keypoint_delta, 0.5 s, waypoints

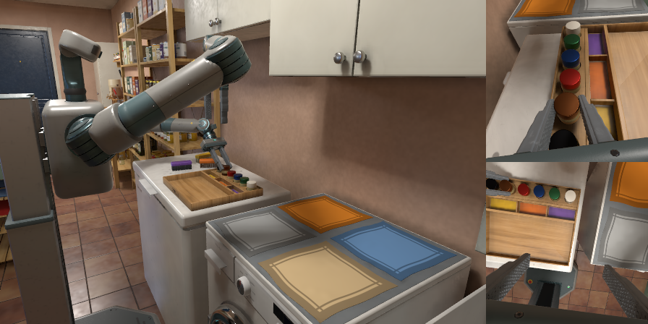R -103 158 1188, 0 100 0, 50 0 -87, 128. L -86 443 1492, 45 71 -54, -76 -1 -65, 41. Base. Camera 505, 0 27 96, 100 0 0

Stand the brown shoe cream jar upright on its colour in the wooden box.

R500500500 L500509500504501503497500497 B500500500
